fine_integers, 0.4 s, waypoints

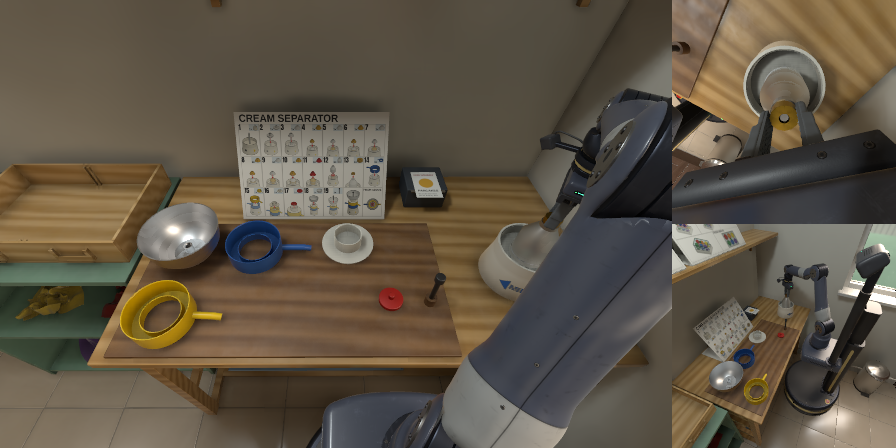R 458 -296 217, 0 1 -100, 80 -60 0, 31. Base. Head 0 48. Camera 20 153 680, 67 0 -74, 0 -100 0
45787,-29599,21673,-28046,-14046,-100,3146,0,0,0,31,8366

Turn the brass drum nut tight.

45800,-29639,21709,-31361,-580,29,30,-4,3,-1,42,8370
